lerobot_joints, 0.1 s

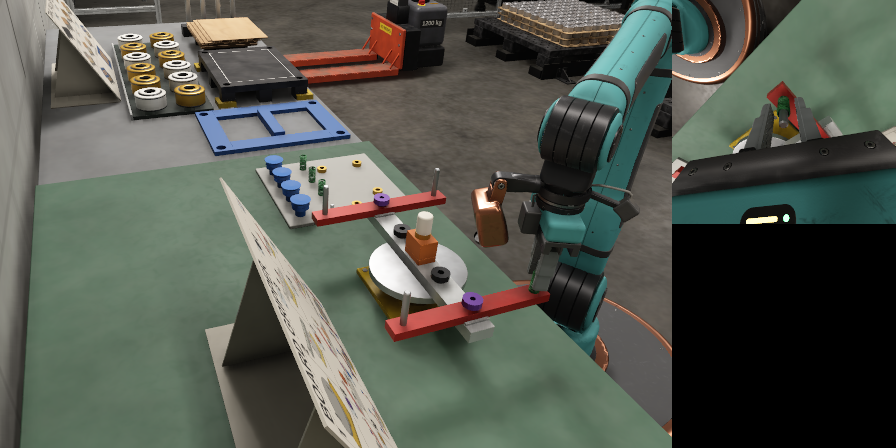R joints -33 -20 121 0 79 60, 389 210 120, 0 0 -100, 46 89 0, 29. Base. Camera 942 716 632, -34 -77 -54, -92 38 4
{"j1.pos": -32.6, "j2.pos": -19.8, "j3.pos": 121.1, "j4.pos": 0.0, "j5.pos": 78.5, "j6.pos": 60.0, "grip.pos": 26, "forward.pos": 0.0, "left.pos": 0.0, "turn_left.pos": 0.0}

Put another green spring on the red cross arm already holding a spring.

{"j1.pos": -32.0, "j2.pos": -20.2, "j3.pos": 116.6, "j4.pos": 0.0, "j5.pos": 83.5, "j6.pos": 59.4, "grip.pos": 26, "forward.pos": 0.0, "left.pos": 0.0, "turn_left.pos": 0.0}
